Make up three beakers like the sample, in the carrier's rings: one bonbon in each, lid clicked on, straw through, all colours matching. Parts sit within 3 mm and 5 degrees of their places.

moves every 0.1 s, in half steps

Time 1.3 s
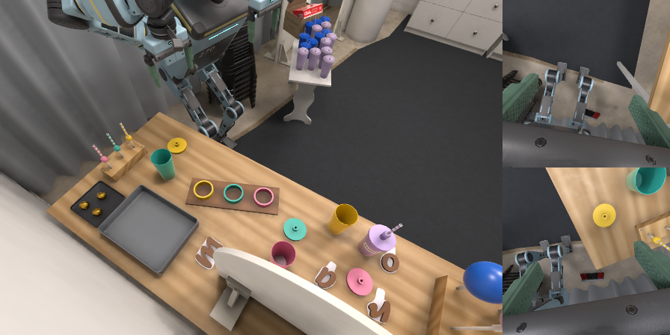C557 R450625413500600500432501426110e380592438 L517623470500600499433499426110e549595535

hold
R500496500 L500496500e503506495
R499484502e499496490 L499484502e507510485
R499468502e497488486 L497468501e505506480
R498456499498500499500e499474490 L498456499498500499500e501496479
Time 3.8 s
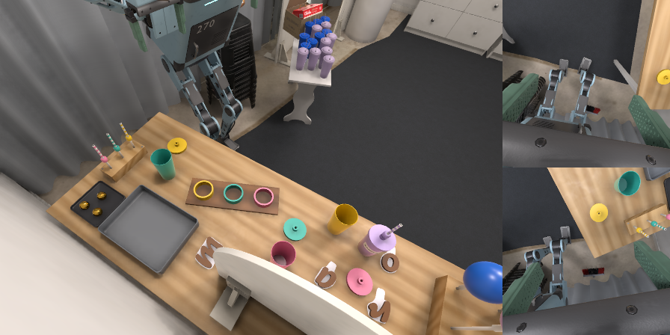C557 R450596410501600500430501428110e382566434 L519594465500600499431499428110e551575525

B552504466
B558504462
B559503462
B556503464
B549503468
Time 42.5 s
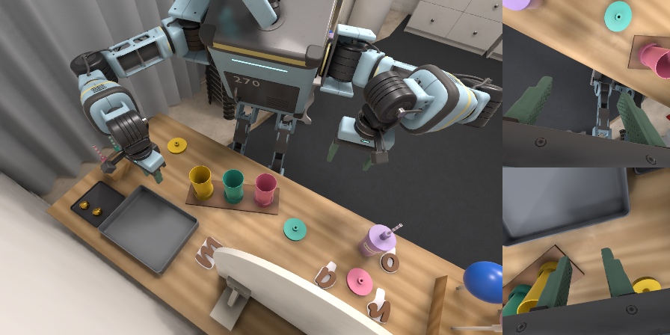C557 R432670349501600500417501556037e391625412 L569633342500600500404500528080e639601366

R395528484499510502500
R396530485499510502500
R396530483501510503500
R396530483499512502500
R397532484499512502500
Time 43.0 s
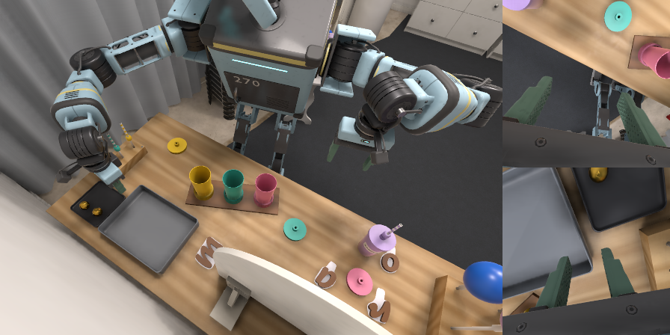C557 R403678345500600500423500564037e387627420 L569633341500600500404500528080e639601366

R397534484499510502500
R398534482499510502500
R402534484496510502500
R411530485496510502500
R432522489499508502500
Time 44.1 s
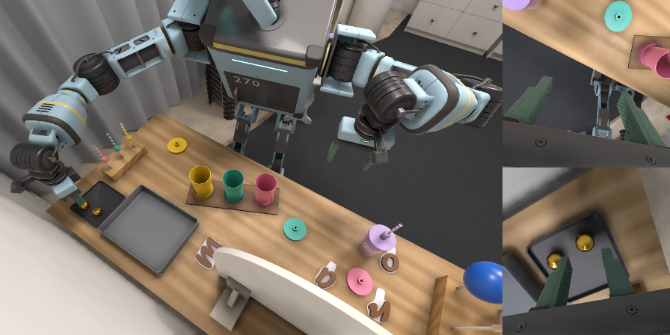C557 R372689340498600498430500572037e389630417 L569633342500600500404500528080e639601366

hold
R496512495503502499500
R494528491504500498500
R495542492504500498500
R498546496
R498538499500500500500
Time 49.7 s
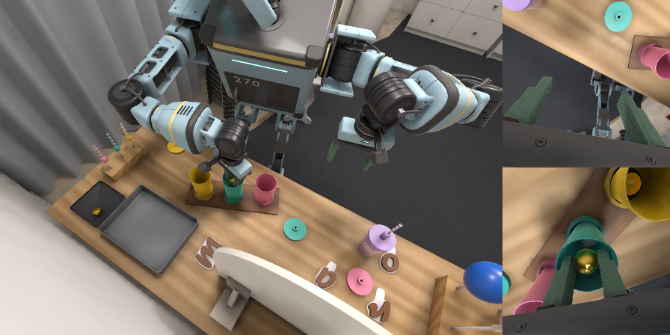C557 R494677351499600501431499572028e425627384 L569633341500600500404500528080e639602366

R500514500
R500506500500500500504
hold
hold
hold
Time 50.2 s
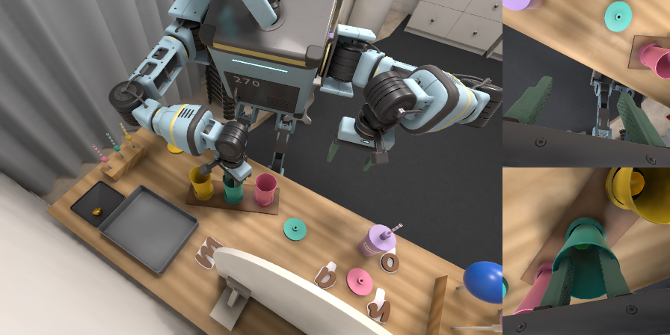C557 R494679351499600501431499572032e425628384 L569633341500600500404500528080e639602366

hold
hold
R500480500
R500460500
R497450501
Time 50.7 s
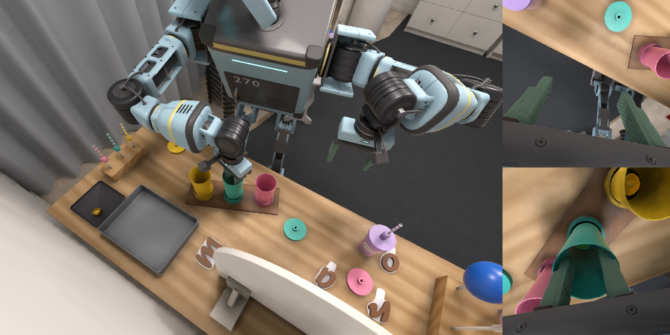C557 R494674351499600500431499572032e425625383 L569633341500600500404500528080e639602366

R487450499500500500505
R462460493
R436474489
R414490487
R402502484
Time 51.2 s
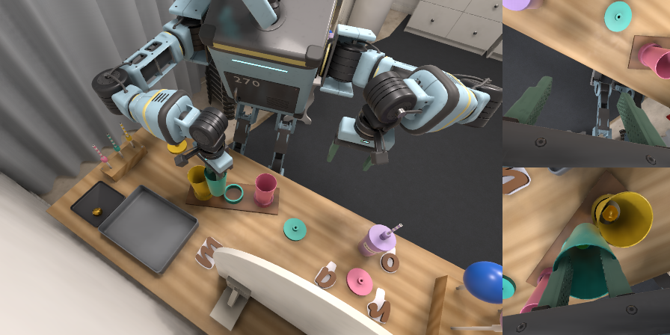C557 R479666349499600500431499572034e416621388 L569633341500600500404500528080e639602366

R398510482
R400514483
R396522485
R396522485
R401522486
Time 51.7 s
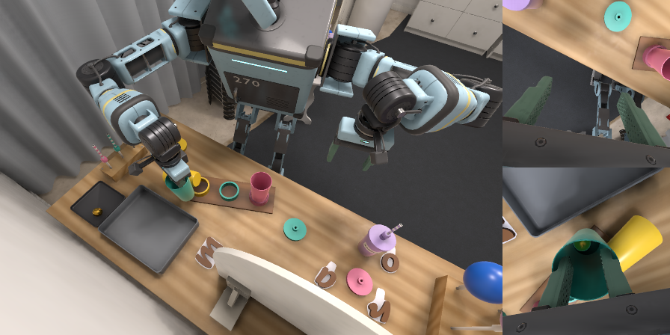C557 R451670344500600500431500572034e401623400 L569633341500600500404500528080e639602366

R402522484
R402524484
R400524483
R402526484
R403526482
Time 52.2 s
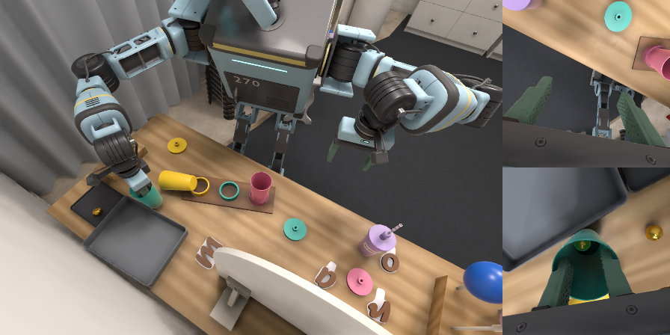C557 R424677341500600501431500572034e393625410 L569633341500600500404500528080e639602366

R403526482
R398528479
R384536471493502507500
R377542464 L493502493501500498500
R371550461
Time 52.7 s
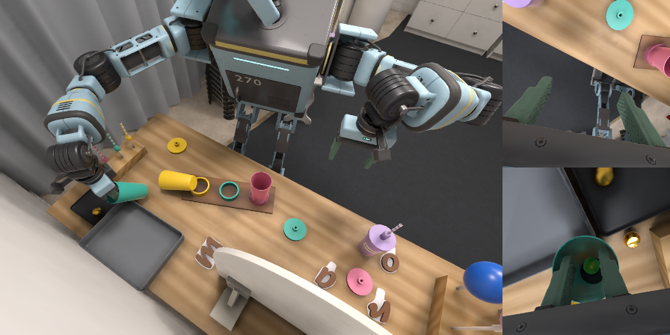C557 R402680339508600506429502571028e392626412 L571633343500600499404500528080e639601366

R378558462485506521500
R402556468
R428550477484502523500
R458538484
hold
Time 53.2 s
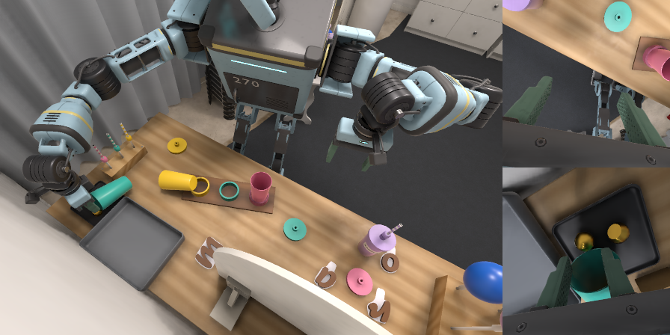C557 R384689334501600501430500572037e393629410 L569633341500600500404500528080e639602365

hold
hold
hold
hold
R501500498
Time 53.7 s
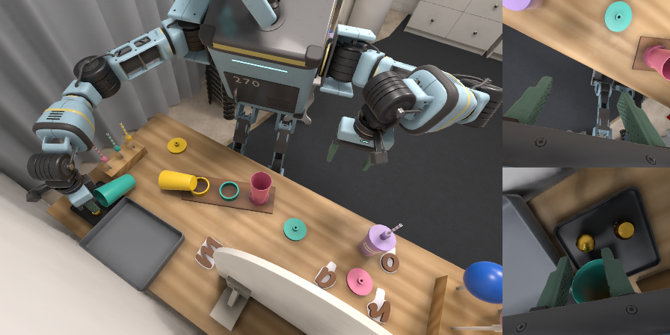C557 R385689334498600498431500572037e392628412 L569633341500600500404500528080e639601365

R502500497
hold
hold
hold
hold
R497514498501500498500
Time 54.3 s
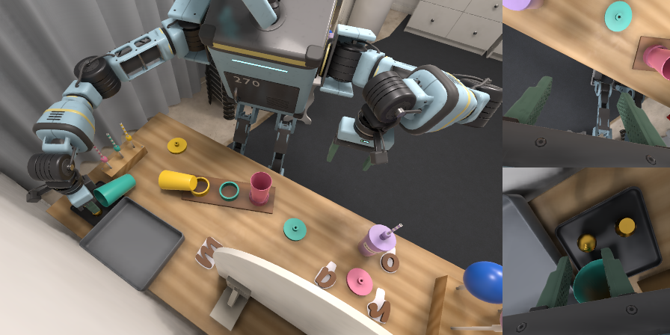C557 R385689334498600498431500572037e392628411 L569633342500600500404500528080e639601365

R492528498504500498500
R492542498504500498500
R495544497
R498538499
R500526500
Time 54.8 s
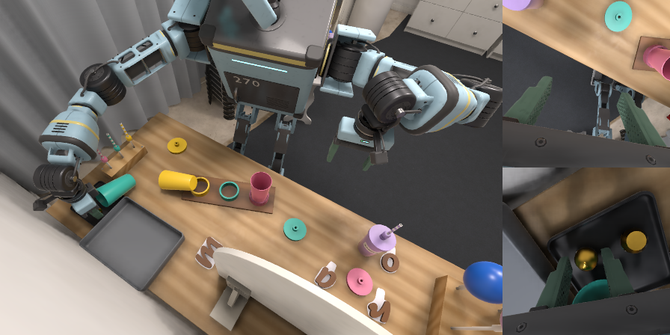C557 R383699333500600500431500572037e395633408 L569633341500600500404500528080e639601365

hold
R500504500
hold
R500500500500500500490
hold
hold
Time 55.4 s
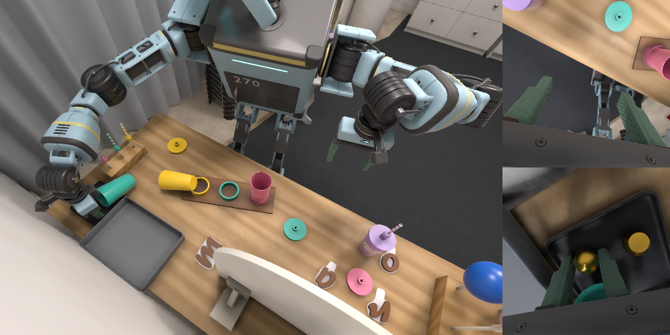C557 R383700333500600500431500572028e396633408 L569633341500600500404500528080e639601365

R500500500500500500497
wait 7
R499498502
hold
R500500500
hold
R500498500
R500482500
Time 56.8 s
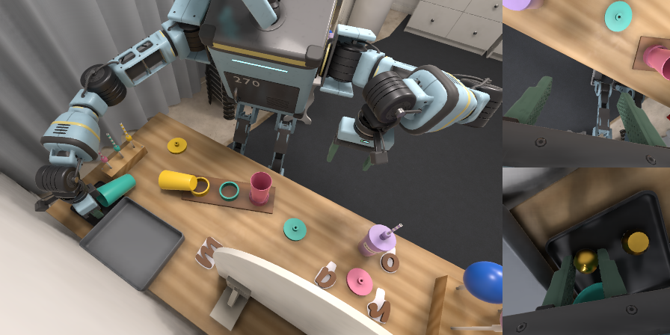C557 R383700333500600500431500572028e396633408 L569633341500600500404500528080e639601365

R505464503
R524448510
R544438520e474468526
R563436527
R573440533
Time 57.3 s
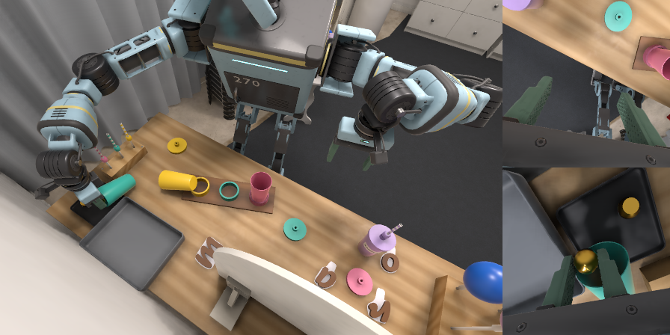C557 R390688336499600500431500572028e390627414 L569633341500600500404500528080e639601365

R580444535
R581446536
R587452535
R592458530
R594466527501502498500
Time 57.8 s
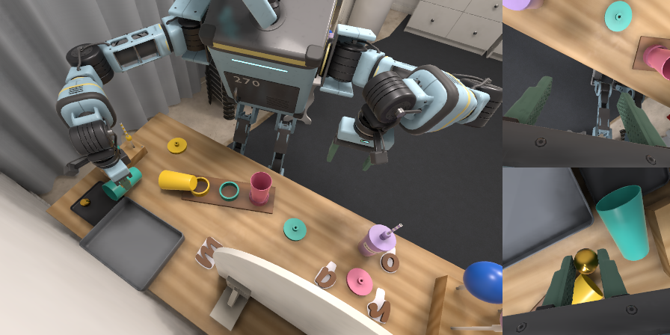C557 R415672346499600500430499572028e388622417 L569633342500600500404500528080e639601365

R597470525
R599476523
R600482521e519490469
R601488520
R603490516
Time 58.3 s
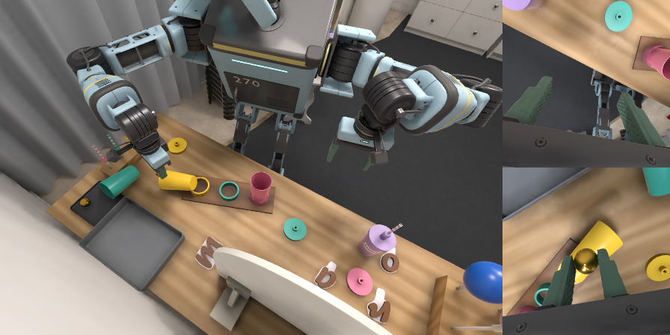C557 R443666352499600500431499572028e393620409 L569633342500600500404500528080e639602365

R604494515
R605498513498500499500
R604500510
R604500507
R604500503
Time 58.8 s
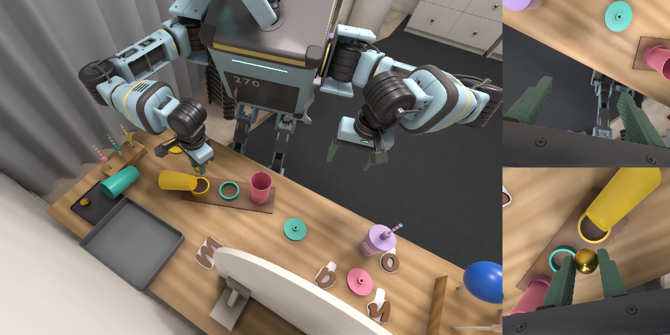C557 R471665355499600500431500572028e407621395 L569633341500600500404500528080e639601365

R603500500
R603502497e580492450
R603502493
R603500488498498499500
R601500485497498501500
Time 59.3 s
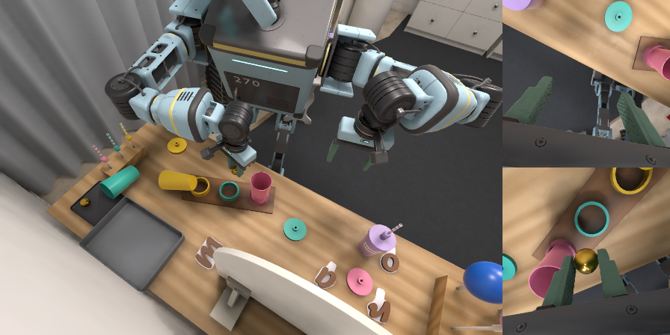C557 R497665354499600500431499572028e429620381 L569633341500600500404500528080e639601365

R596500481
R585500480497500501500
R564500483
R542498488497500501500
R519498493
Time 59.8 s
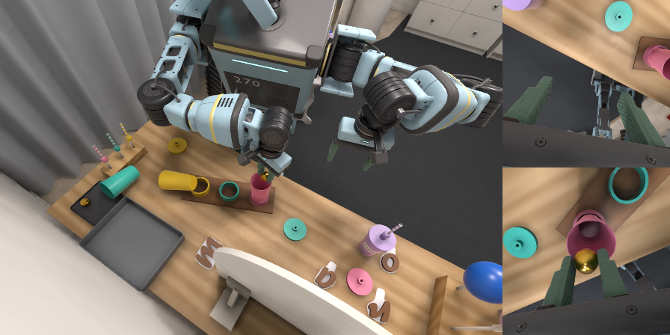C557 R520665349498600498431500572028e449618376 L569633341500600500404500528080e639601365

hold
hold
R500500500
R499504502
R488514504504500498500
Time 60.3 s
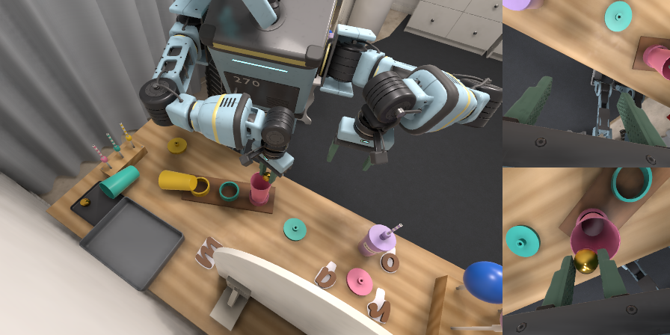C557 R521666349498600498431500572028e450618376 L569633341500600500404500528080e639601365

R477528507505500496500
R480544506504500498500
R489552503
R497548501
R500536500
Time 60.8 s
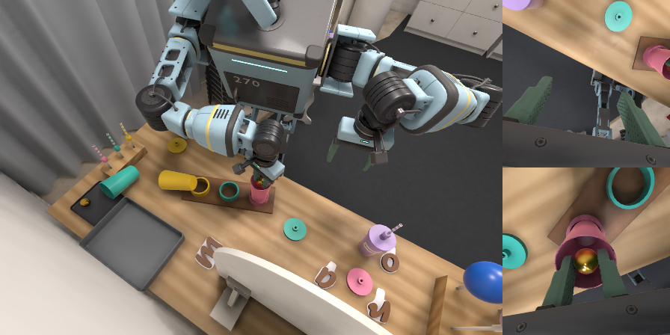C557 R517676350499600500431499572028e445625377 L569633341500600500404500528080e639601365

R498520499
R498504499500500500504
R500500500
hold
hold
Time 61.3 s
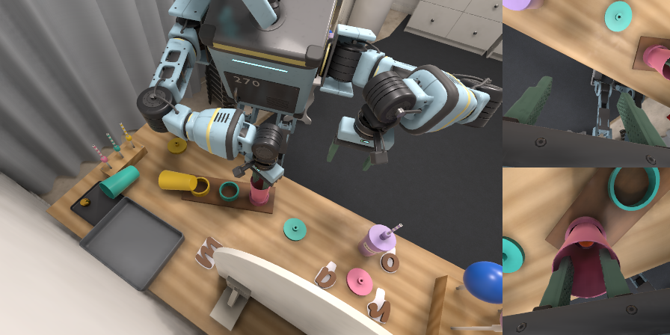C557 R517679350499600500431499572032e445626377 L569633341500600500404500528080e639601365

R500500500500500500493
hold
hold
hold
R500490500
R500474500
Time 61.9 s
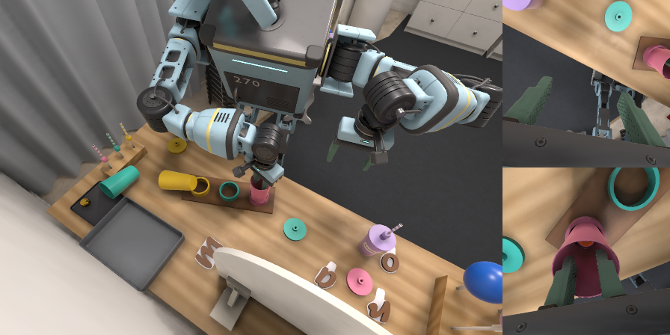C557 R517678350499600500431499572025e445626377 L569633341500600500404500528080e639601365

R500460500
R500454500
R486458496500498500500
R462468489500496500500
R436484482500496500525
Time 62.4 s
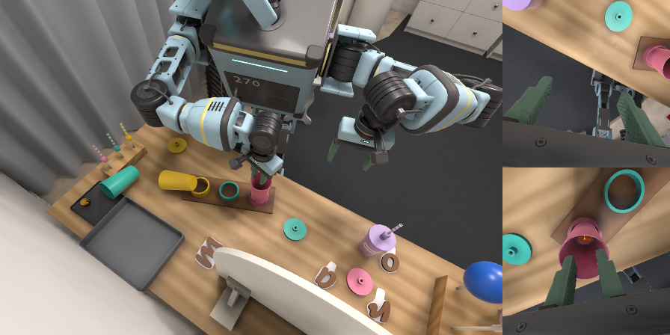C557 R513668349499600500430499571025e442620377 L569633341500600500404500528080e639601365

R412498474500494500500
R399508469500492500500
R396516467500490500500
R397520469502490501500
R397524469502492501500
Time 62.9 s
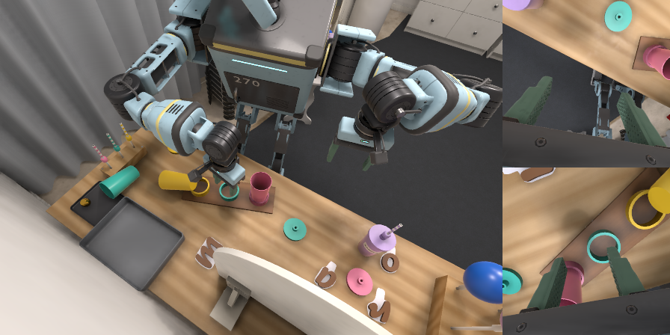C557 R487670341500600500424500565050e424621384 L569633341500600500404500528080e639601365

R397526469500492500500
R397526469500492500500
R398526468500492500500
R399528469500492500500
R398530470500492500500
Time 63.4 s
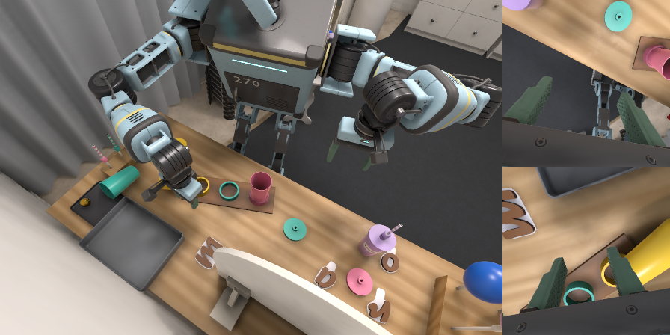C557 R458677333500600501419500559050e410624392 L569633341500600500404500528080e639601365

R398530468499492502500
R401528470499492502500
R406528470500492500500
R420524477500492500500
R445516483
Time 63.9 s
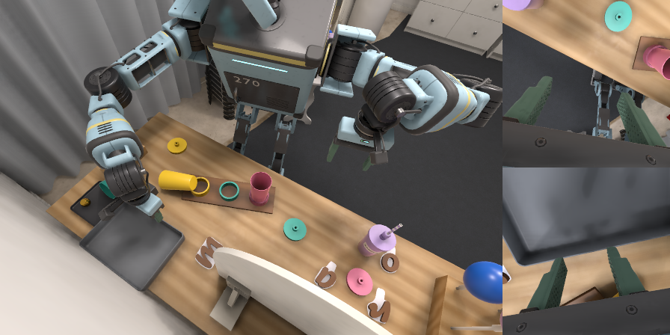C557 R434685326500600501416500554050e405627397 L569633341500600500404500528080e639601365

R469508490499498502500
hold
R498500499
R500500500
hold
R500508500
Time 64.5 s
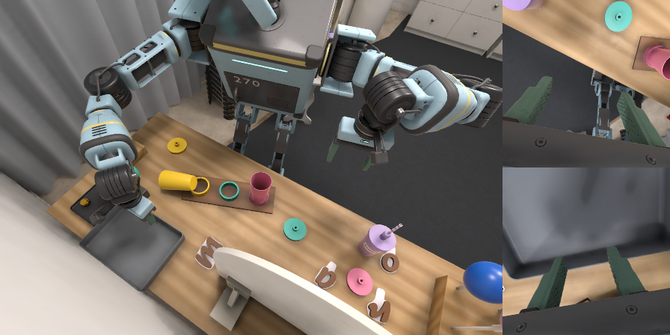C557 R428686324500600500415500552050e405627397 L569633341500600500404500528080e639601365

R501524498
R501540498
R500548500
R504542505
R514532516
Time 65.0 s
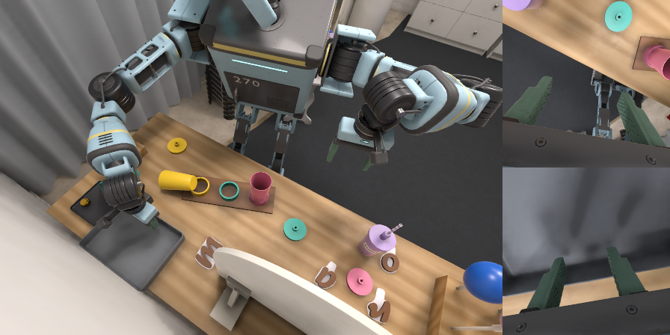C557 R428695324500600500415500552050e406632397 L569633341500600500404500528080e639601365

R520520521
R520508524
R522502525
R524502526
R522500525
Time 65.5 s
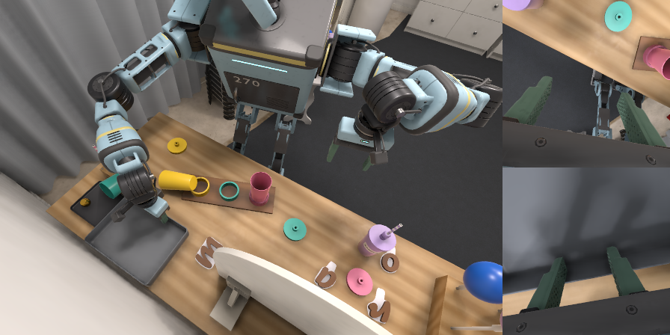C557 R434699330499600500415500552050e403633400 L569633341500600500404500528080e639601365

R522500525
R521500523
R520500521
R514500516
R506500509
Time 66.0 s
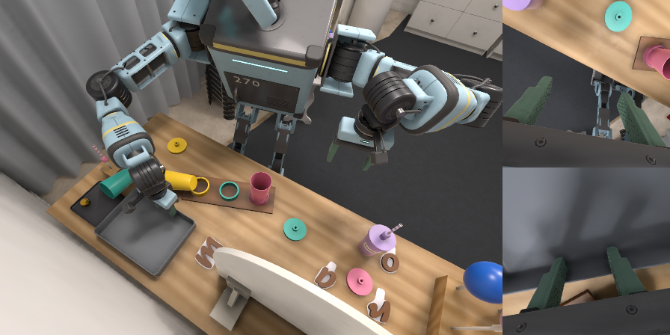C557 R439699336499600500415500552050e401634402 L569633341500600500404500528080e639601365

hold
hold
hold
R499482497
R496462495
R489442495502500497500
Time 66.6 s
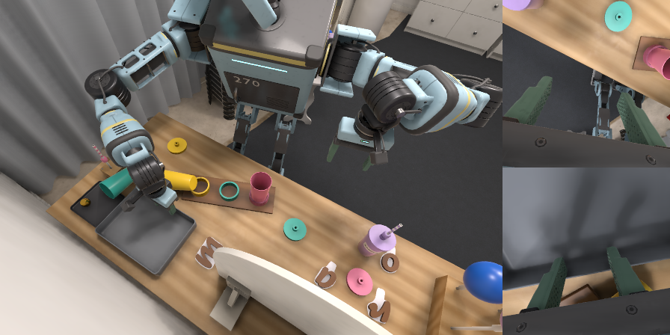C557 R439696336500600500415500552050e401632402 L569633341500600500404500528080e639601365

R482432498505500496530
R460432504508502495500
R439442512510502495500
R420458519510502495500
R412474525510502495500
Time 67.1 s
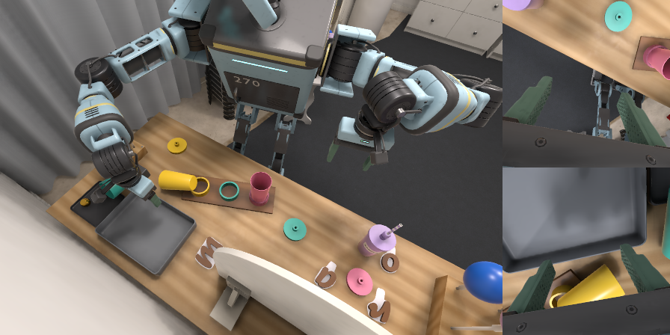C557 R426678338505600507415500553080e396625406 L569633341500600500404500528080e639601365

R409486529510504495500
R407494530511504493500
R407500530511502493500
R409506529510502495500e485492521
R418514527510502495500
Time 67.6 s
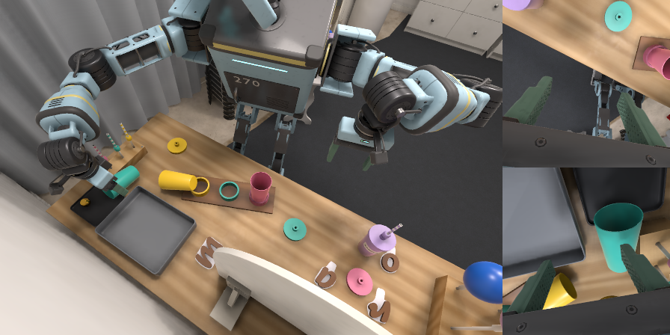C557 R401677346512598516417501555080e390623414 L569633341500600500404500528080e639601365

R430522523509502496500
R453528516507502497500
R477528507
R493518503
R500504500502500501500
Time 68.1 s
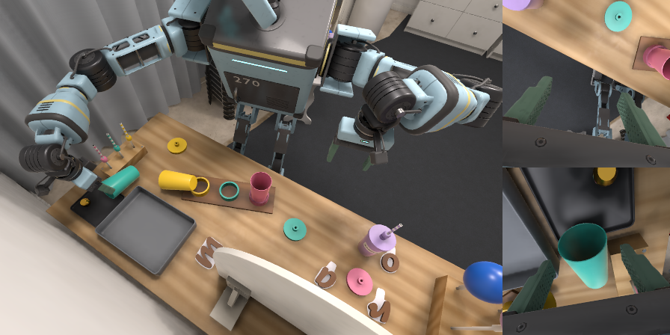C557 R390683350515597521417500556080e389625415 L569633341500600500404500528080e639601365

hold
R501500498500500500500
R500504500
R503518502500498500500
R509534505500494500500
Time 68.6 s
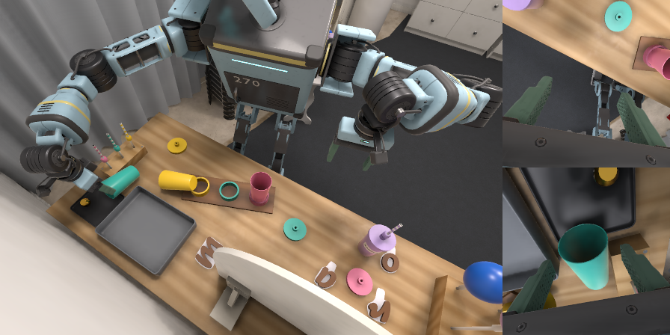C557 R391685350514597521417500556080e390626415 L569633341500600500404500528080e639601365

R511546509
R508552510
R506542509
R506528506
R502514504
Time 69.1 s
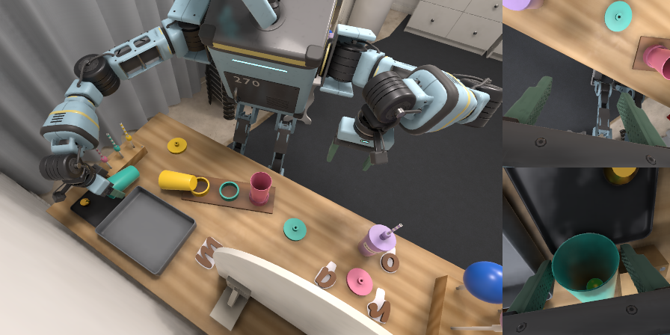C557 R393696352514597522416500554080e390631416 L569633341500600500404500528080e639601365

hold
hold
R500500500498500499484
hold
hold
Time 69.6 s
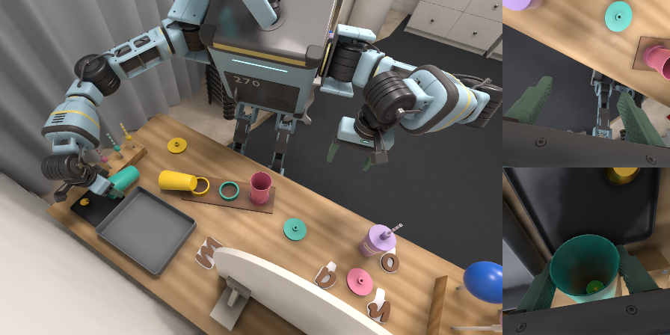C557 R393696353514597521416501554066e389631417 L569633341500600500404500528080e639601365

R500500500500500500497
hold
hold
R500500500502500501496
R500500500502500501509
R500500500500500500500
